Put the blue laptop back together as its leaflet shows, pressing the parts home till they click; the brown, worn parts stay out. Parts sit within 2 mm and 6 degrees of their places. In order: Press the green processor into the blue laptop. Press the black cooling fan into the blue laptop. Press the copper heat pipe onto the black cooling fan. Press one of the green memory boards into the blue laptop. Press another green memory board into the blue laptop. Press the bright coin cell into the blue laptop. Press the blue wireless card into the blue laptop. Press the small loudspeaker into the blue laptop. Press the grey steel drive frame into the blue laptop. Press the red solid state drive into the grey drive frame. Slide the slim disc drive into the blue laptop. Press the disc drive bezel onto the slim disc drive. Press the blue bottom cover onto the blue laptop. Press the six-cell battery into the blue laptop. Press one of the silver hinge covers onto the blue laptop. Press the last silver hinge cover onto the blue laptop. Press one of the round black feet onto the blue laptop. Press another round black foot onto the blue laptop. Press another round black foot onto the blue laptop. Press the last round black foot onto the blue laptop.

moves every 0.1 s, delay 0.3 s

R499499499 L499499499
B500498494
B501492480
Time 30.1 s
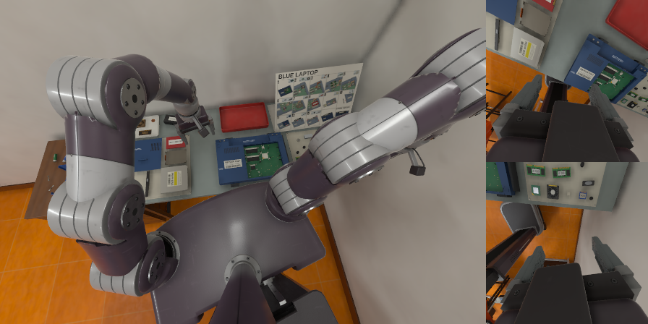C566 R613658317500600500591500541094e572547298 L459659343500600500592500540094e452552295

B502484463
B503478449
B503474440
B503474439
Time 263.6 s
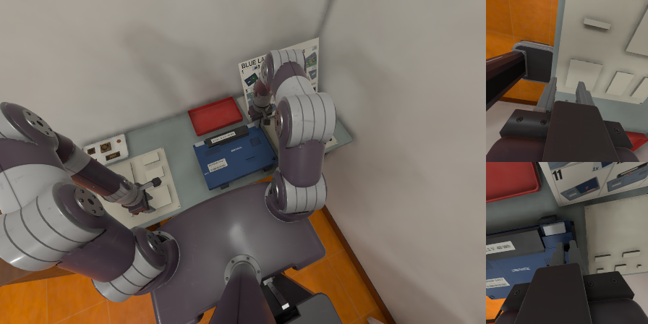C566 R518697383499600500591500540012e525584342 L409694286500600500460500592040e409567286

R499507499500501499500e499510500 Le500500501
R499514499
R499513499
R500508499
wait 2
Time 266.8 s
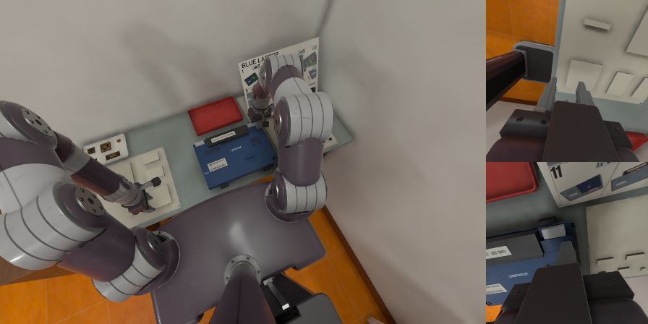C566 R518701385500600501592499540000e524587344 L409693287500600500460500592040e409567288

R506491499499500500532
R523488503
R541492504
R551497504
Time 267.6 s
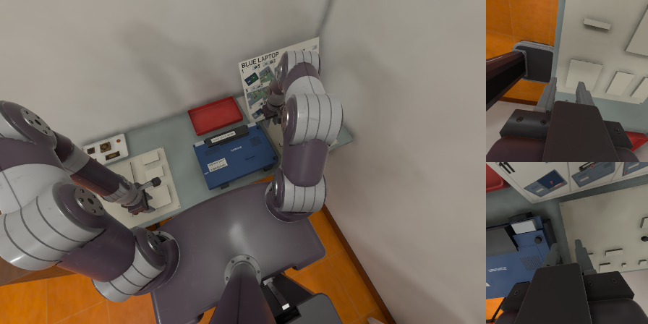C566 R539698386500600500592500540032e537585343 L409693286500600500460500592040e409566286

R554499506
R554499506
R554499506
R551504506
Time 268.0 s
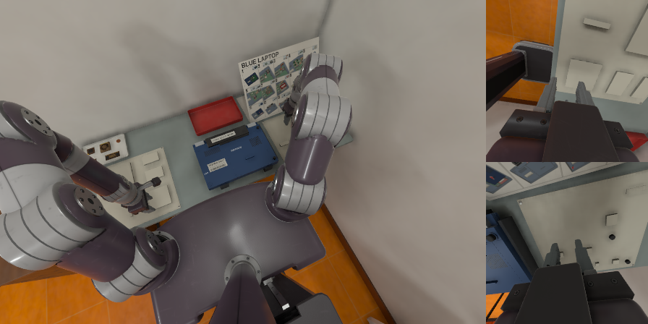C566 R562698390500600499592500540032e551589344 L409693286500600500460500592040e409566286

R545510506501500500500
R530517504
R514520501
R504513500
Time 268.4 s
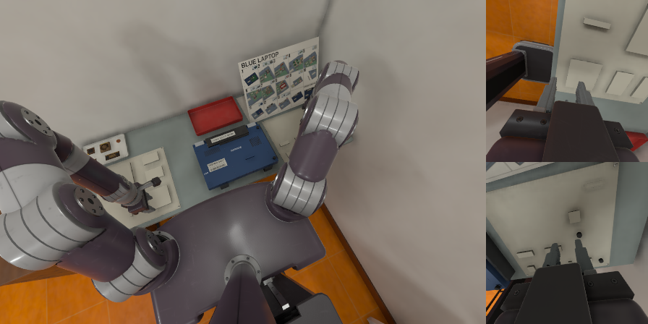C566 R584700393499600499592501540032e563597344 L409693286500600500460500592040e409566286

hold
R500499499
hold
hold
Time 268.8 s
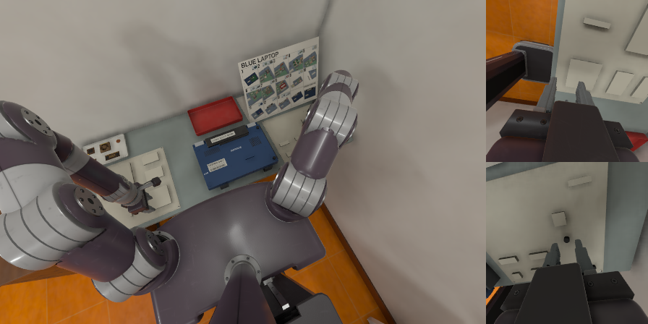C566 R588706393499600500592501540032e565604344 L409693286500600500460500592040e409566286

hold
hold
hold
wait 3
R499498499
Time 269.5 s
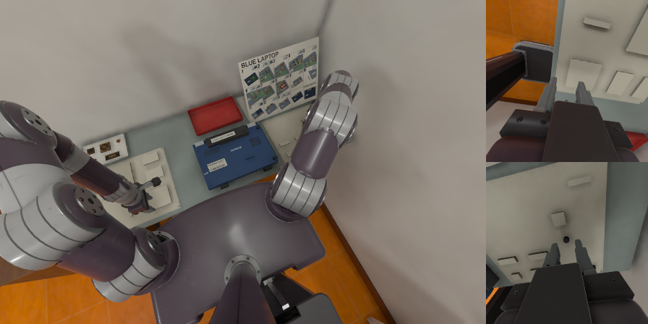C566 R588706393500600500592500540032e565604344 L409693286500600500460500592040e409566286

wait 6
R499507497500500499492
R499516496
R500516497
R500511499
R500509499
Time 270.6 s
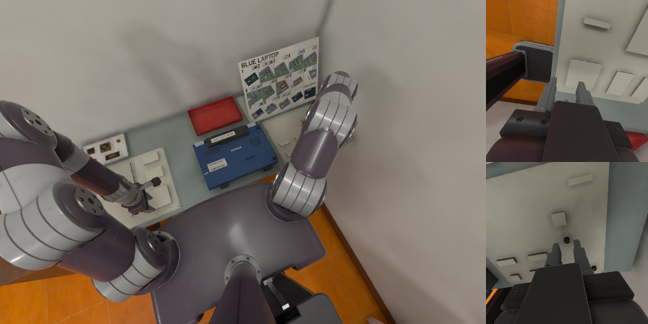C566 R587710393500600500592500540024e565606345 L409693286500600500460500592040e409566286

R499508498
hold
R500500499
hold
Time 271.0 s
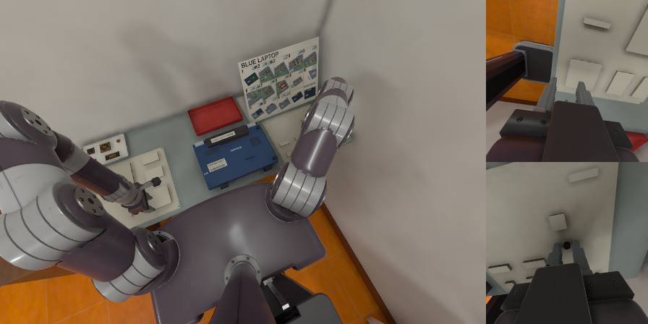C566 R587715392500600500592500540024e565611345 L409693286500600500460500592040e409566286

R500499499500500500483
hold
hold
R499498499
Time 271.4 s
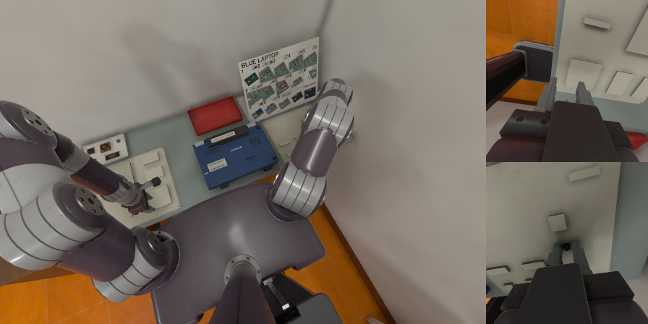C566 R588715392500600500592500540015e565611345 L409693286500600500460500592040e409566286

hold
hold
hold
R500484499
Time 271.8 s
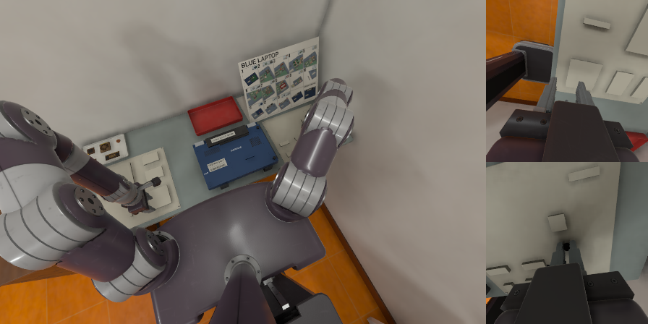C566 R587715392500600500592500540012e565611345 L409693286500600500460500592040e409566286

R498468498
R492458496
R484457494
R469470490
R455486487
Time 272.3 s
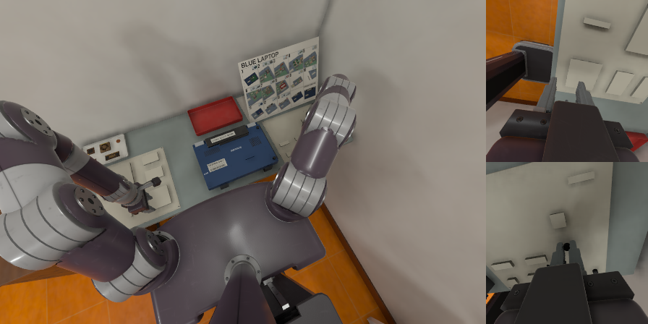C566 R587706392501600501592499540012e564600344 L409693286500600500460500592040e409566286

R450495485
R448497484e472485494 Le500500501
R448497484e471487494
R449497484e471489495
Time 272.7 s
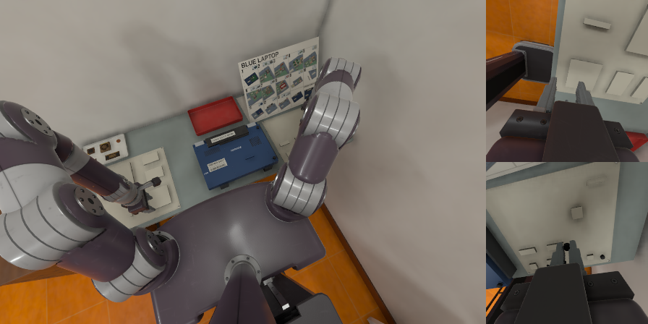C566 R572696388501600500592499540012e554587342 L409693286500600500460500592040e409566286

R448498484
R448499484
R449498484
R449498484
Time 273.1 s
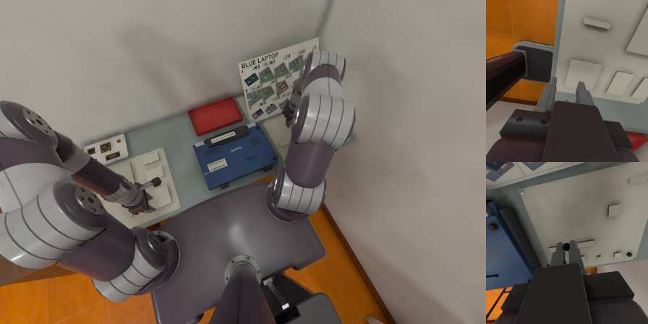C566 R551696382501600500592499540012e542583339 L409694286500600500460500592040e409567287

R448498485
R448498485
R449498485
R449498484
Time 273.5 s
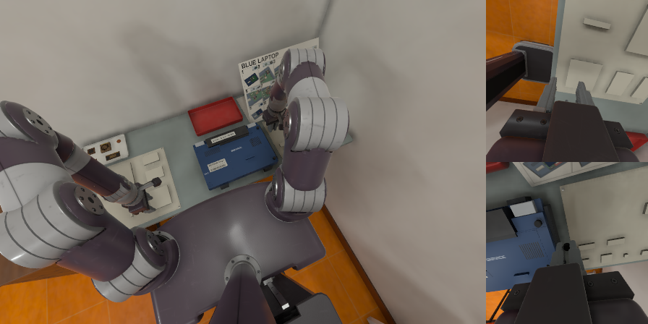C566 R529696375501600500592499540012e528579337 L409694286500600500460500592040e409567287

R449498484
R449498485
R449499485
R449499485
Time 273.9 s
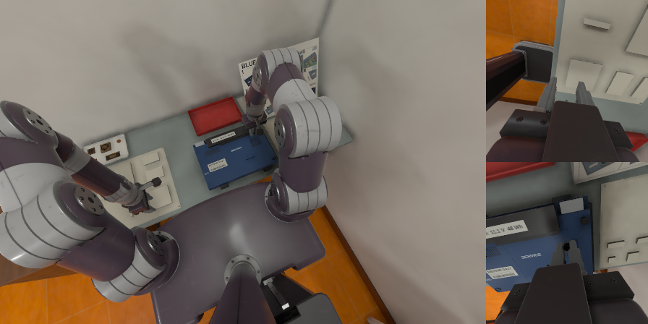C566 R507695369501600500592499540012e515578333 L409694286500600500460500592040e409567287

R449498485
R449498485
R449498485
R449498485
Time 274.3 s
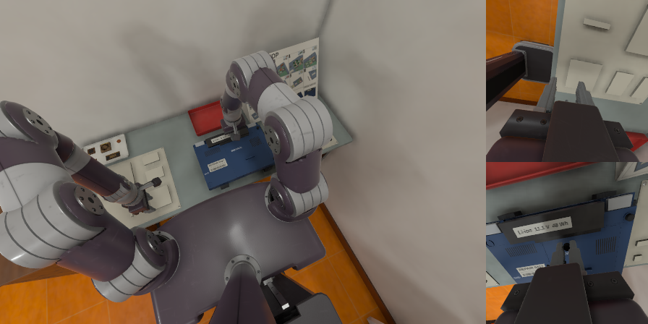C566 R485695363501600500592499540012e502579329 L409694286500600500460500592040e409567287

R449498485
R450499486
R460504488
R472509491
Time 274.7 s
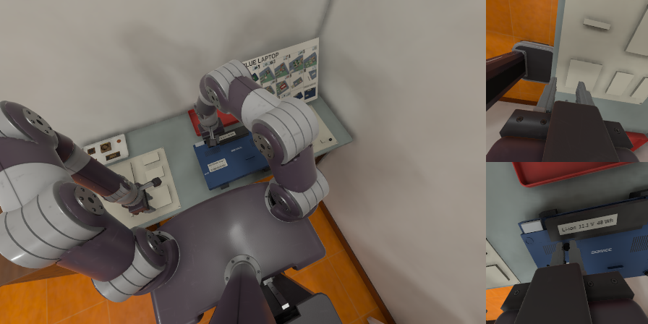C566 R463694356501600500592499540012e490582324 L409694286500600500460500592040e409567287

R486507495
hold
hold
hold
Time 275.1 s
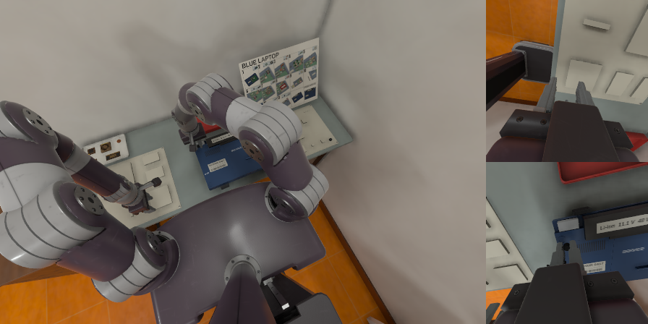C566 R448697352501600500592499540012e483587322 L410694286500600500460500592040e410567287

hold
hold
R501500500
R502500500
